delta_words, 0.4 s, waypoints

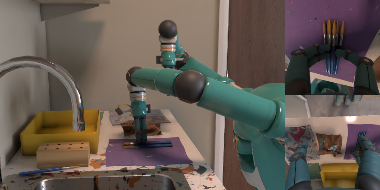R 100 236 1387, 1 100 0, 11 0 -99, 126, tips 0 -75 146, 12 74 147, -12 74 147. L -8 396 1201, 6 98 -17, -8 18 98, 11, tips 0 15 129, 12 -13 131, -12 -13 131. Base. Camera 412, 0 18 98, 100 1 0

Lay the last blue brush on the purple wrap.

L right 0 open 7t500503500i500496500m500496500 B500500500
